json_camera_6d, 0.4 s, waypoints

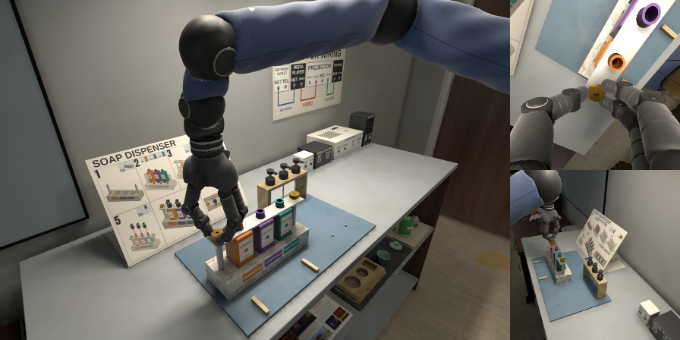R -83 127 569, 3 91 42, 94 12 -33, 16, tips 0 -20 176, 15 19 177, -15 17 178. Base. Camera 1341, -3 -91 -42
{"arm": {"position": [-0.083, 0.127, 0.569], "rotation": [0.348, -0.399, 0.848, 0.937, 0.122, -0.327], "gripper": 0.016, "thumb": [0.000, -0.020, 0.176], "index": [0.015, 0.019, 0.177], "middle": [-0.015, 0.017, 0.178]}, "base": [0.000, 0.000, 0.000]}

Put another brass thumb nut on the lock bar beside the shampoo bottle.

{"arm": {"position": [-0.081, 0.127, 0.571], "rotation": [0.896, -0.208, 0.391, 0.442, 0.365, -0.819], "gripper": 0.001, "thumb": [0.000, -0.006, 0.170], "index": [0.015, 0.009, 0.174], "middle": [-0.015, 0.008, 0.174]}, "base": [0.000, 0.000, 0.000]}
